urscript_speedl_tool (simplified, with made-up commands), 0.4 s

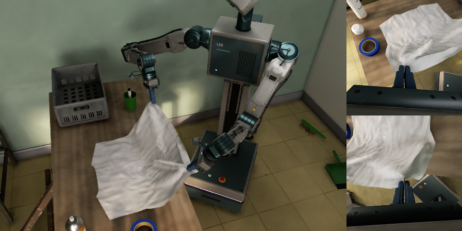R -99 1059 1259, 13 92 -36, -37 38 85, 2. L 75 1068 837, -57 81 10, 23 4 97, 2. Camera 1298, 0 68 74, 100 0 0

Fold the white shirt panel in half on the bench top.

right: speedl(in_tool([0.009, -0.152, -0.159, 0.40, -0.01, 0.01]), a=5)
right: rq_move(244)
left: speedl(in_tool([0.056, -0.048, -0.212, 0.28, 0.09, -0.15]), a=5)
left: rq_move(243)
